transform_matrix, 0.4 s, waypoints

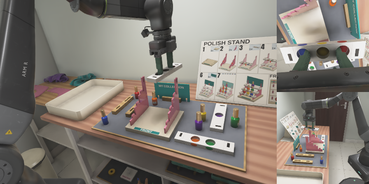R 477 -409 225, 0 0 -100, 81 -59 0, 57. Base. Camera -164 -405 436, 90 17 -41, 11 -98 -16
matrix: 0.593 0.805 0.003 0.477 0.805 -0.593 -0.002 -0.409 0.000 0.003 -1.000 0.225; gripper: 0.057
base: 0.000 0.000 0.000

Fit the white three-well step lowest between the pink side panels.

matrix: 0.044 0.999 0.004 0.444 0.999 -0.044 0.000 -0.383 0.001 0.004 -1.000 0.225; gripper: 0.047
base: 0.000 0.001 0.000
